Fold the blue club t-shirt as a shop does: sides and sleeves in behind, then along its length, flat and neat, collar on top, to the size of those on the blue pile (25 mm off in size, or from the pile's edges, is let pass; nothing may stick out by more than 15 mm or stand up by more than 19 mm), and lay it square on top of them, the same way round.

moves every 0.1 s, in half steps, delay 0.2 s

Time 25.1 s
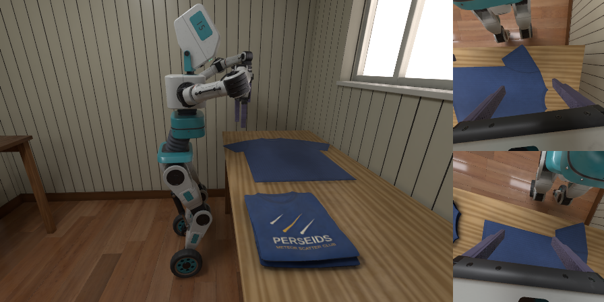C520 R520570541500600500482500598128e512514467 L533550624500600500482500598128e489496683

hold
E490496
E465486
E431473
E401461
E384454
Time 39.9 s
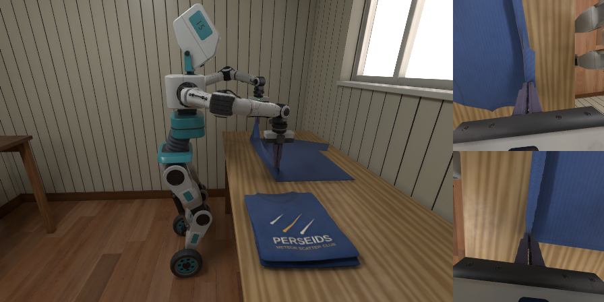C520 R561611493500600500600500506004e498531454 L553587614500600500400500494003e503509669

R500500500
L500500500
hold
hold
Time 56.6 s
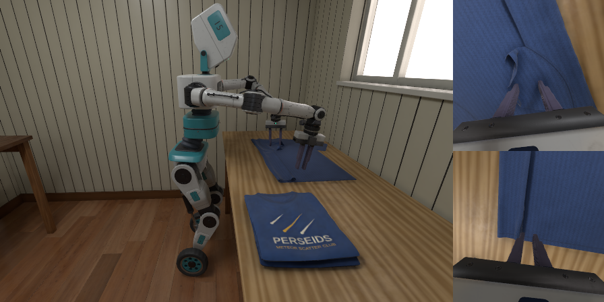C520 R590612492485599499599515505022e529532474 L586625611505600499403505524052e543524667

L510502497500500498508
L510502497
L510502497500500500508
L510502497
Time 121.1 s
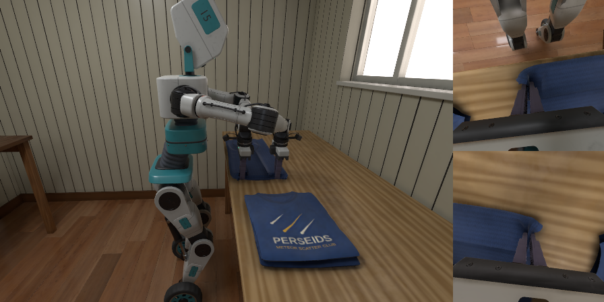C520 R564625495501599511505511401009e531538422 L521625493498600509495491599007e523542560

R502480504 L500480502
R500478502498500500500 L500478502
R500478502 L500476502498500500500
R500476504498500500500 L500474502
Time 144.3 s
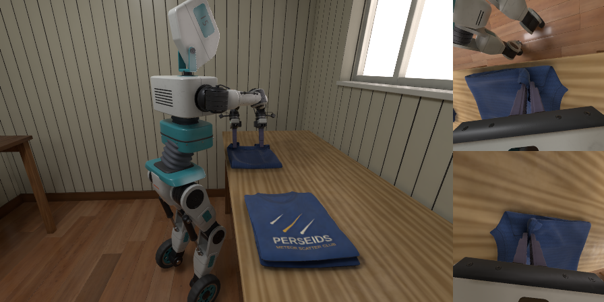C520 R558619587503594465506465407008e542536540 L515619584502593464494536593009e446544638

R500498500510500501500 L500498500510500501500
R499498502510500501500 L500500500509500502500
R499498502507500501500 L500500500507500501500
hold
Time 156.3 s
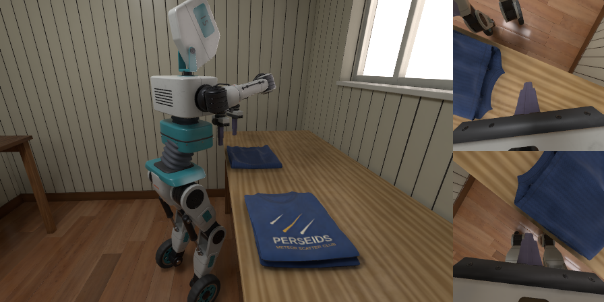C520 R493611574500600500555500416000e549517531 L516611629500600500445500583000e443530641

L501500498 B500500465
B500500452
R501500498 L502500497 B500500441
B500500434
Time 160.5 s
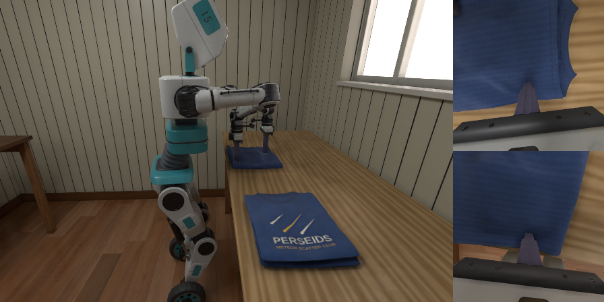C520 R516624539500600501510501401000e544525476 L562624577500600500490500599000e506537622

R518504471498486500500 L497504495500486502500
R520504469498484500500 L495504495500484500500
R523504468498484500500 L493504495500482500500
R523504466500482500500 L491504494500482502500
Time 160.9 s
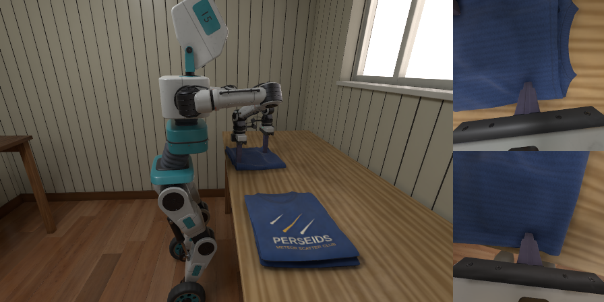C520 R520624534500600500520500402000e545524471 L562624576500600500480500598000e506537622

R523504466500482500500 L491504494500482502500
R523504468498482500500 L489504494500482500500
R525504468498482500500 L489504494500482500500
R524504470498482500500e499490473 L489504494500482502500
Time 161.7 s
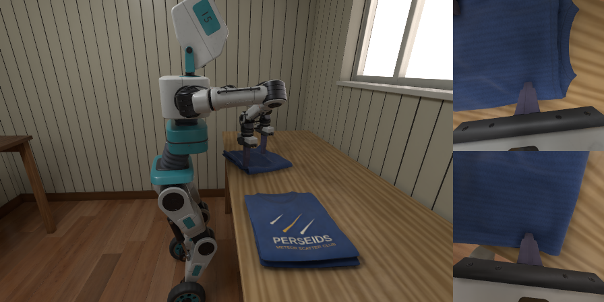C520 R529624521500600500545500410000e545521457 L558624573500600500455500589000e505537623

R516504479498488500500 L489504494500486502500
R514504482498490500500 L489504494500490502500
R511504486498492500500 L491504494500492502500
R508504489500494500500 L493504496500494502500
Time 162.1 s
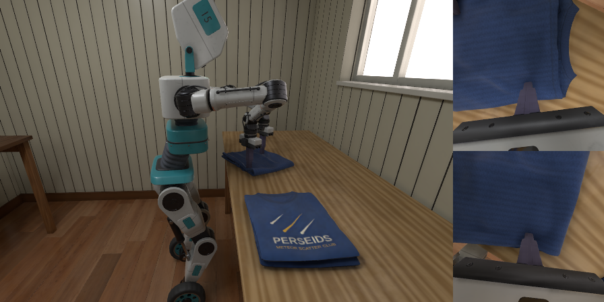C520 R532624518500600501553501415000e545521452 L557624572500600500447500585000e505537623

R506504491500496500500
L496504499500498500500
hold
L498504500
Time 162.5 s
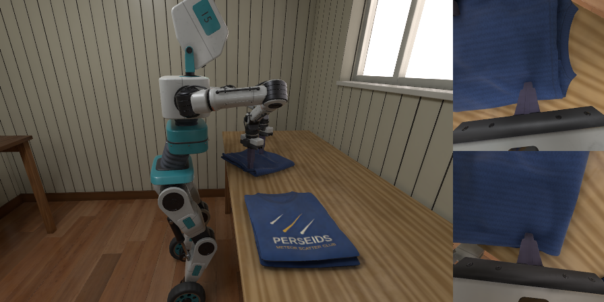C520 R534624516500600501557501418000e544521450 L556624571500600500443500582000e505537623

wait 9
R503504495498498500500 L496504497500498502500
R505504493498496500500 L495504497500496502500
R506504491500494500500 L493504496500496500500
R509504487500494500500 L493504495500494500500
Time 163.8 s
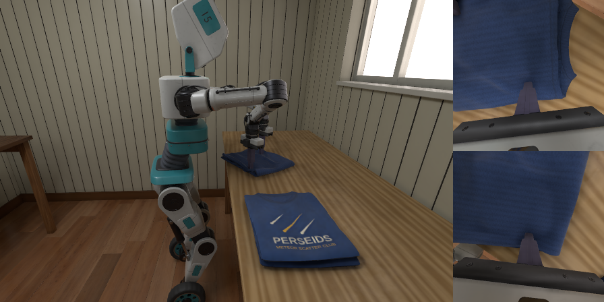C520 R534624516500600500557500418000e544521450 L556624571500600500442500582000e505537623

R511504486498492500500 L491504494500492502500
R513504484498490500500 L489504494500490502500
R514504482500488500500 L487504491500488502500
R516504481500488500500 L487504491500486502500
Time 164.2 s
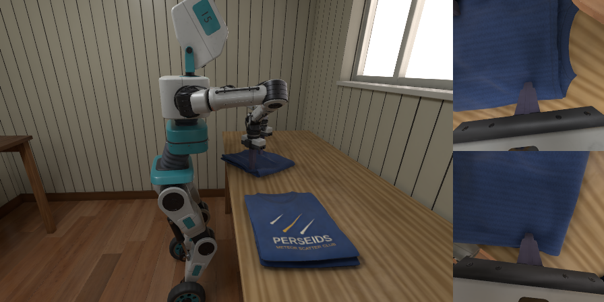C520 R536624513500600500562500422000e544521448 L554624570500600500438500578000e505538624

R516504481498486500500 L486504489500486500500
R518504479498486500500 L484504489500486500500
R520504480498484500500 L482504488500484502500
R521504478500484500500 L482504486500482502500
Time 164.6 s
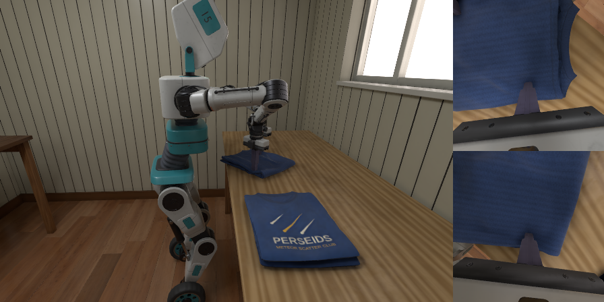C520 R539624510500600500570500428000e543520444 L552624568501600500430500572000e505538624

R523504478500482500500 L481504484500482502500
R523504478498482500500e496494487 L479504484500482502500e503496496
R521504478498482500500 L479504484500482500500
R520504480500480500500 L477504481500482500500
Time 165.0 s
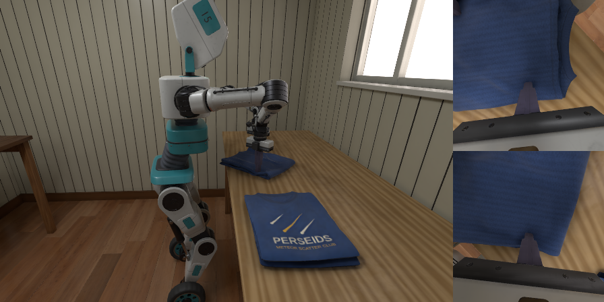C520 R542624506500600501577501436000e542520440 L549624566500600500423500563000e505538624

R518504479500480500500 L473504480500480502500
R518504479498480500500 L472504478500480502500
R518504481498480500500 L472504478500480502500
R518504481500480500500 L472504478500480502500
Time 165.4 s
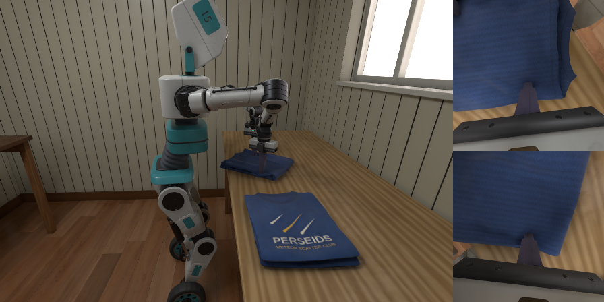C520 R546624502500600501586501448000e541520437 L544624562501600500414500552000e505537623

R516504481500480500500 L472504478500480502500
R516504483498480500500 L472504476500480502500
R515504485498480500500 L470504476500480500500
R515504485500482500500 L470504476500480500500
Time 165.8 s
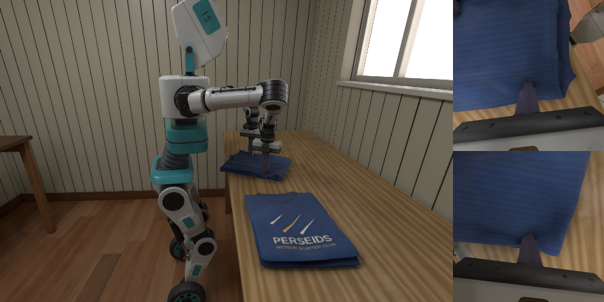C520 R550624499500600501592501462000e540520434 L538624557500600500408500538000e506538622

R513504484500482500500 L472504476500480502500
R511504486500482500500 L472504476500482502500
R509504487498482500500 L472504476500482502500
R508504489498482500500 L472504476500484502500
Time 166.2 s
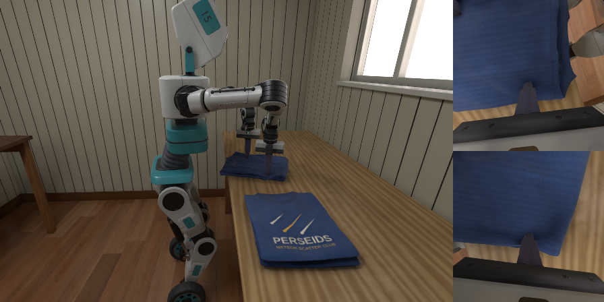C520 R553624496500600501597500477000e539520431 L532624552500600500402500522000e507539621

R508504489500484500500 L474504477500484502500
R506504491500486500500 L474504477500484500500
R506504491498486500500 L476504479500486500500
R506504491498486500500 L477504481500488502500
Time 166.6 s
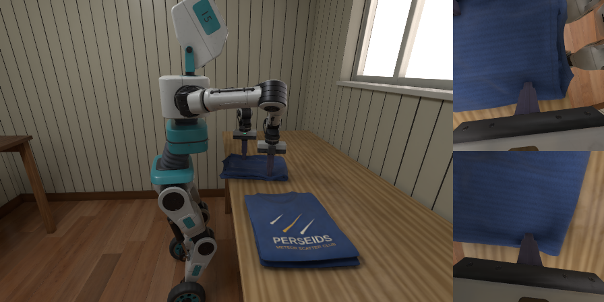C520 R554624494500600500599500488000e539520430 L528624547500600500401500511000e508540618

R504504493500488500500e498498498 L479504482500488502500
R503504495500490500500e500494502 L483504482500490502500
R503504495500490500500 L485504485498490502500
R503504495500492500500 L486504487498492500500
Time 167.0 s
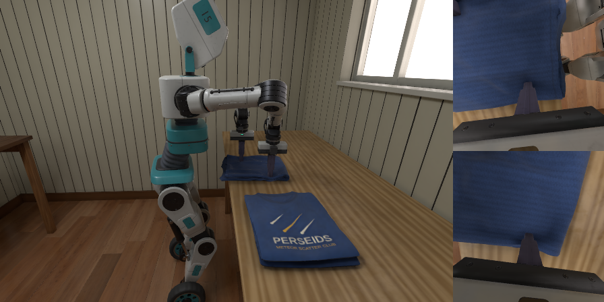C520 R555624493500600500600500499000e538520429 L523624543500600501400500500000e509542615

R501504494498494500500 L488504489500494500500
R501504496 L489504492
R500504498500498500500 L493504495500498502500
hold
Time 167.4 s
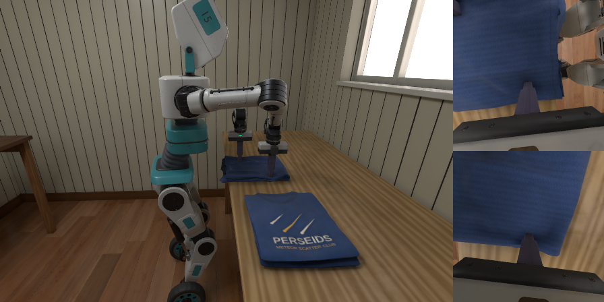C520 R556624493500600500600500505000e538519429 L520624540501600500400501495000e510543614

hold
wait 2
R496504497 L494504499
R495504497 L490504498
R491504496 L486504499
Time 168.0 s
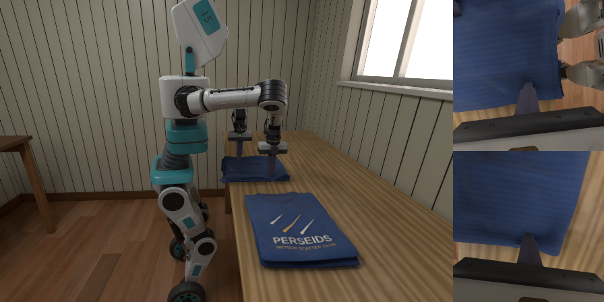C520 R556624493500600500600500505000e538519429 L520624540500600500400500495000e510543613

R486504497 L484504501
R484504497 L482504500
R484504497 L482504500
R486504499 L484504501
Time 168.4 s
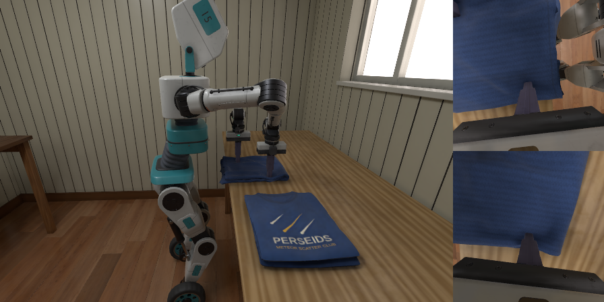C520 R554624492501600500600499505000e538519429 L517624540500600500400500495000e510543613

R486504499 L484504501
R486504499 L485504501e502494498
R488504498 L487504502e500498498
L490504500e500502500
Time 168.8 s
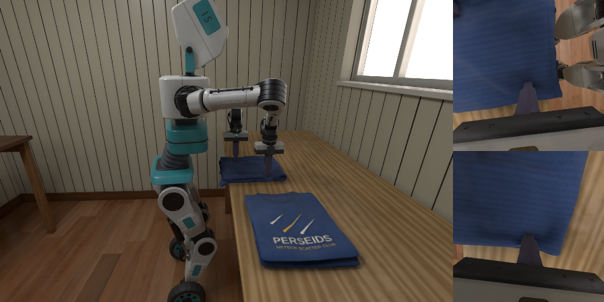C520 R551624492501600500600499505000e538519428 L514624539501600500400501494000e510544614

L494504501
hold
R496504499
hold
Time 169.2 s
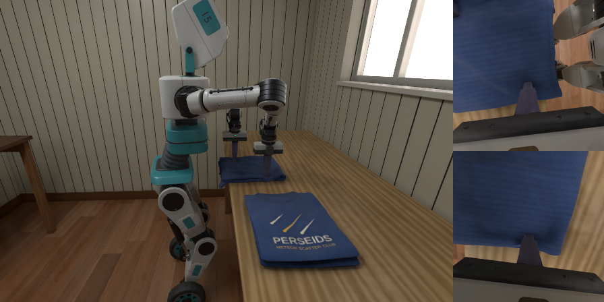C520 R550624492501600500600499505000e537519428 L513624539501600500400501495000e510543613

hold
R496496499 L498492502
R496486499 L498480502
R498480500 L498472502
R500476500 L500470500
R500474500 L502470500
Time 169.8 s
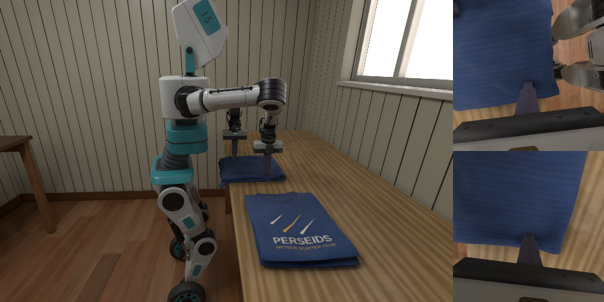C520 R550622492500600500600500505000e537518427 L513621540500600500400500495000e510542614

R500474500 L500474500500500498500
R502476500500498498500 L502478502501498494500
R502480500501498494500 L505480503502498490500
R502482502502498490500 L511480506500498488500
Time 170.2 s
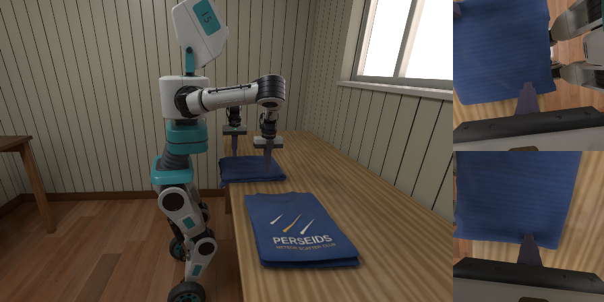C520 R550616492500600500600500505000e536516426 L513615540501600500400501494000e511538614

R505480505502498488500 L515480509500500488514
R507480507502498488500 L518482514502500488500
R509482508500500488520e498480502 L521484516503498486524
R512482511501498486500 L527484520501498486500
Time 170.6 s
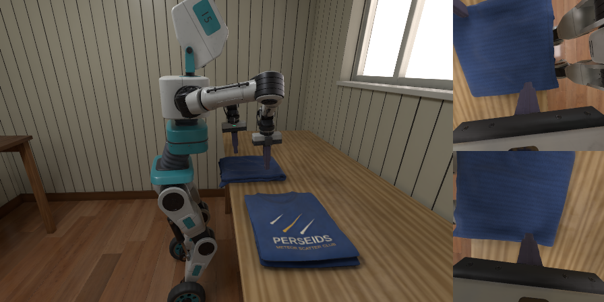C520 R551612492507600502600493507000e534514424 L515611541509600501401509493000e510535615

R514482513503498486531 L530484522501498486511
R516484513503498486500 L530486524501498486500
R516484513503498486540 L533486527503498486510
R517484516503498484500 L535486527503498486500
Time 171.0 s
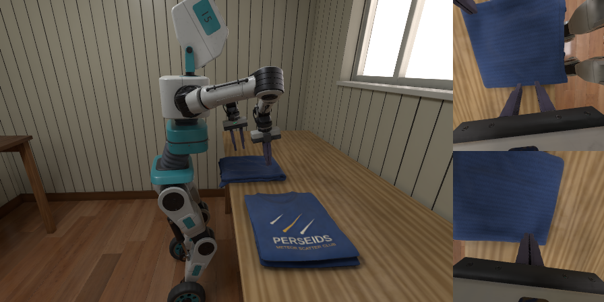C520 R553608495517599503598483508002e534510425 L521607545519598502402519492035e509532619

R517484518503496484510 L535486527501498486510
R517484518501496484500 L533486527501500484500
R515486515501498484508 L533486527501500484506
R513486515503498486500 L530486524501498484500
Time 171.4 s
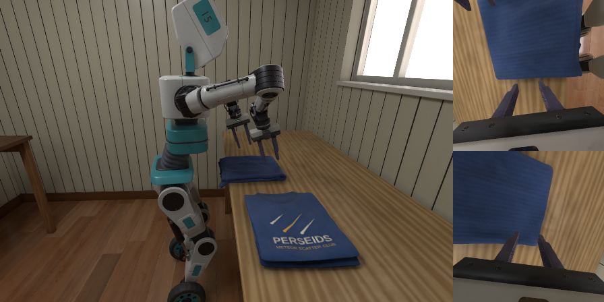C520 R557604498529595506595470510052e534509426 L529604552531595503405531491055e505530623

R511486514503498484506 L528486522503498484505
R509486514504498480500 L526486522504498480500
R510486512504496478505 L522488521502496478505
R508486512504496478500e502496509 L520488520500496478500
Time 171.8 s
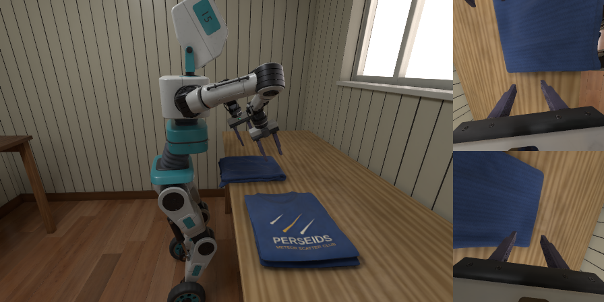C520 R560601502541591508590458510066e535508428 L536600557543590505410543491066e502528628

R508486512504496478504 L522486521502498478505
R508488512504496478500 L520488520502498478500e492494509
R506490511504496478504 L521488518502498480504e492496509
R506488511504498478500 L521488518502498480500
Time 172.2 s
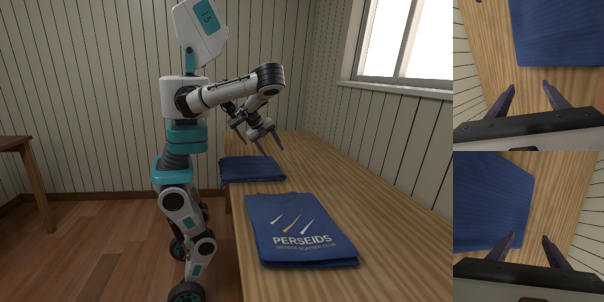C520 R562598505555582513582444511075e536507430 L541598562557582507419558490076e500529630

R506488511504498480504 L518490520502498480503
R506490511502496480500 L517490518502498480500
R506490509502496480500 L517492518502498482500
R506492509503498482500 L517492518502498482500
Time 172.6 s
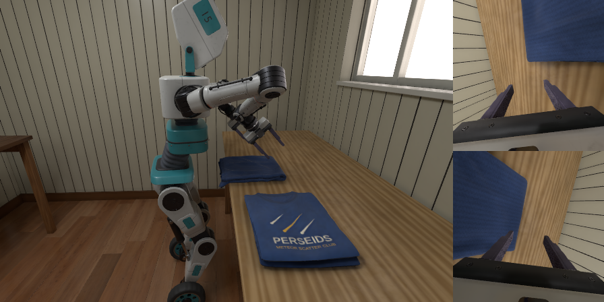C520 R563595507567572517572431511083e538510433 L545595566569572509429570489083e498529633

R504492509503498482505 L515492515502498482504
R505494507503498484500 L513492515503498484500
R505494507503498484500 L512494511501498486500
R502494509501498484500 L509496504499498485500e523450476
